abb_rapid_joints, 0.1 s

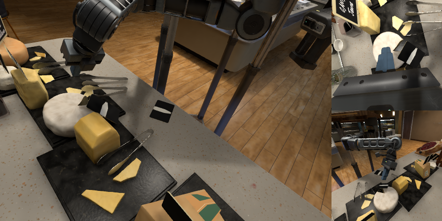R joints 105 90 -88 98 60 -107 -48, 516 -582 1089, -33 -44 -84, -61 77 -16, 0. Torso joints 389. Camera 1032 -374 1435, -73 14 -67, 3 98 17
MoveAbsJ [104.9,89.7,-88.5,97.6,60.2,-107.1,-48.2], vmax, fine, tool0;
g_MoveTo 0.0;
Set_torso [389.1];

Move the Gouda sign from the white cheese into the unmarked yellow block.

MoveAbsJ [105.0,80.5,-78.2,97.9,52.3,-115.1,-52.4], vmax, fine, tool0;
g_MoveTo 25.0;
Set_torso [387.5];
